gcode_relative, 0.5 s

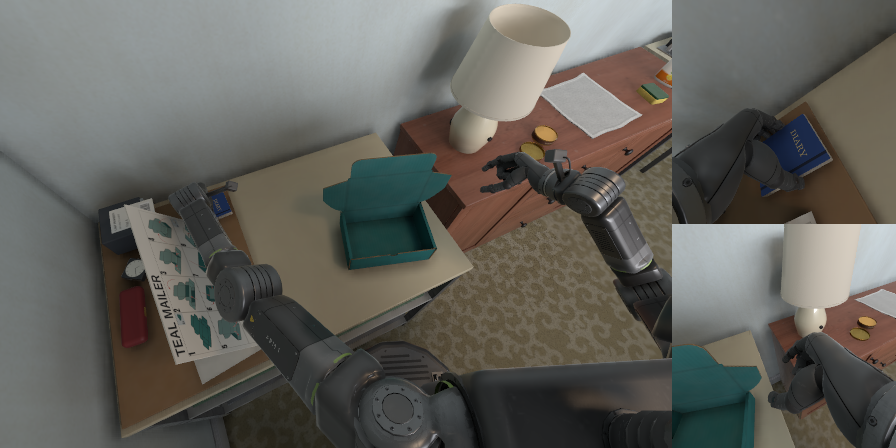R 512 -115 1042, 22 60 -77, 94 -35 0, 34, tips 15 13 124, 15 80 126, 6 44 74, -10 40 66, -22 39 59. L 587 637 824, 2 1 -100, -91 -42 -2, 80, tips 16 0 125, 21 -96 127, 4 -95 125, -13 -95 121, -28 -95 107. Base. Camera 61 305 1629, 49 -6 -87, -5 -100 4

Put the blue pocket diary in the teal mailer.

T1 G91 G1 X0.3 Y0.1 Z-0.1
T2 G91 G1 X0.9 Y-0.6 Z14.8 A0.0 B0.0 C0.0 S65.2
T2 M100 (middle) -0.2 1.8 -0.4
